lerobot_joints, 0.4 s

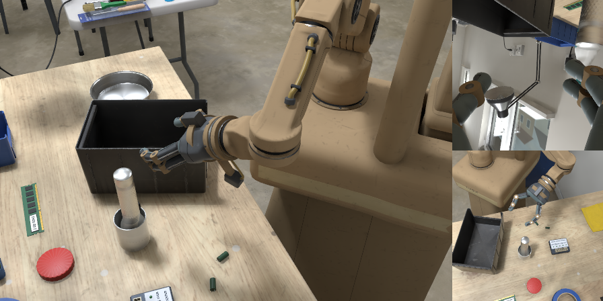R joints -87 50 73 -90 103 -10, 266 332 213, 83 -26 -49, 18 96 -20, 63, tips 0 -39 122, 10 38 123, -10 38 123. Torso joints 527. Camera -31 806 691, 28 -68 -67, -93 -38 0
{"j1.pos": -87.2, "j2.pos": 49.6, "j3.pos": 72.5, "j4.pos": -89.7, "j5.pos": 103.1, "j6.pos": -10.4, "grip.pos": 60, "thumb_x.pos": 0.0, "thumb_y.pos": -39.3, "thumb_z.pos": 122.0, "index_x.pos": 9.7, "index_y.pos": 38.2, "index_z.pos": 122.9, "middle_x.pos": -9.7, "middle_y.pos": 38.2, "middle_z.pos": 122.9, "t1.pos": 527.4}

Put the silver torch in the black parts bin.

{"j1.pos": -91.4, "j2.pos": 63.3, "j3.pos": 71.1, "j4.pos": -104.4, "j5.pos": 102.8, "j6.pos": 7.5, "grip.pos": 60, "thumb_x.pos": 0.0, "thumb_y.pos": -39.4, "thumb_z.pos": 122.0, "index_x.pos": 9.7, "index_y.pos": 38.7, "index_z.pos": 122.7, "middle_x.pos": -9.7, "middle_y.pos": 38.7, "middle_z.pos": 122.7, "t1.pos": 527.4}
